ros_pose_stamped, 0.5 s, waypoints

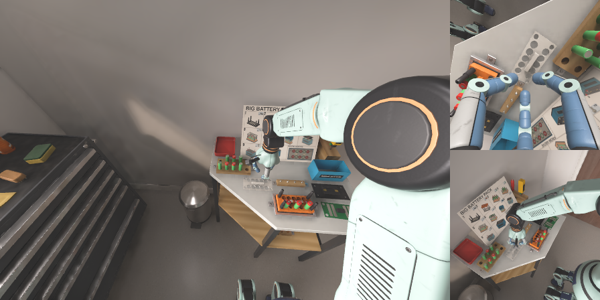R 455 75 131, 0 0 -100, 100 0 0, 26, tips 0 -21 146, 19 11 147, -18 10 146. Base. Camera 54 215 682, 69 5 -72, 7 -100 0
pose: {position: {x: 0.4555, y: 0.0749, z: 0.1310}, orientation: {x: -0.707, y: -0.707, z: 0.002, w: 0.001}}
gripper: {position: 0.0263}
thumb: {thumb_x: 0.0000, thumb_y: -0.0209, thumb_z: 0.1462}
index: {index_x: 0.0186, index_y: 0.0110, index_z: 0.1466}
middle: {middle_x: -0.0182, middle_y: 0.0105, middle_z: 0.1464}
base: {forward: 0.0000, left: 0.0000, turn_left: 0.000}

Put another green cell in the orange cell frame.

pose: {position: {x: 0.5342, y: 0.1854, z: 0.1207}, orientation: {x: -0.707, y: -0.707, z: -0.002, w: 0.002}}
gripper: {position: 0.0265}
thumb: {thumb_x: 0.0000, thumb_y: -0.0201, thumb_z: 0.1461}
index: {index_x: 0.0186, index_y: 0.0112, index_z: 0.1466}
middle: {middle_x: -0.0175, middle_y: 0.0106, middle_z: 0.1465}
